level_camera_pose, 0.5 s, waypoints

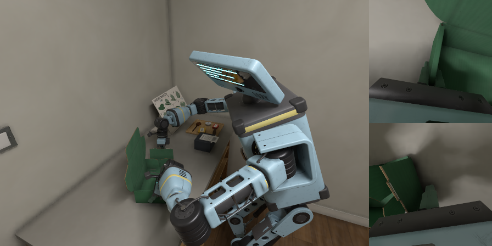R -152 733 1034, 0 97 -23, 5 23 97, 0. L -173 727 680, -54 84 1, 3 1 100, 9. Base. Camera 754, -1 44 90, 100 2 0
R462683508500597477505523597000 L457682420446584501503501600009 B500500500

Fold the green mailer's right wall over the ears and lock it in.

R461684504500597477505523597000 L456685420444583500502501600000
